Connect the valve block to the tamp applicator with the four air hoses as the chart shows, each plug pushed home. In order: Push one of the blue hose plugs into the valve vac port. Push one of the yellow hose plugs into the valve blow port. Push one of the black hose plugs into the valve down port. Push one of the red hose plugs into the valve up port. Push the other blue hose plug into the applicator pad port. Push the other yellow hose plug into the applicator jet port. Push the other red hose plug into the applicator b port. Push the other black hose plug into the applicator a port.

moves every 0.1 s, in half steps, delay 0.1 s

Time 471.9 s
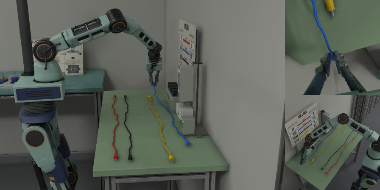C517 R514633760502586550400500503014e466534664

R465412464500536500500
R463414463499536502500
R463420460499536502500
R461428456499536502500
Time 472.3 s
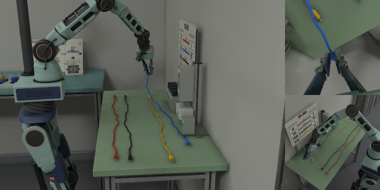C517 R507614752516586548405501531014e452508661

R460440451499536502500
R459450442499538502500
R458466431500536500500
R458482424500536500500
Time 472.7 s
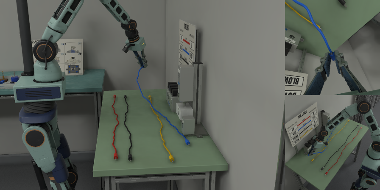C517 R498602740529586542417500556014e432490660

R464500420499536502500
R473516425499536502500
R489532433499538502500
R503542441499538502500
